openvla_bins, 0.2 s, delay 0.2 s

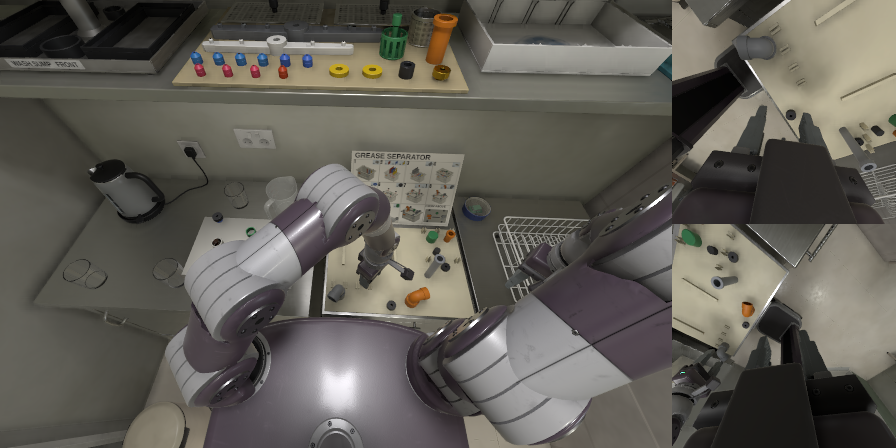R 404 141 561, 0 55 83, 69 60 -40, 42. L 103 159 782, -1 56 83, 68 -60 41, 48. Base. Camera 902, 0 -56 -83

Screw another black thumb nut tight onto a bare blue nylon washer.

128 128 128 128 128 128 114 153 150 143 128 115 105 130 128 128 128
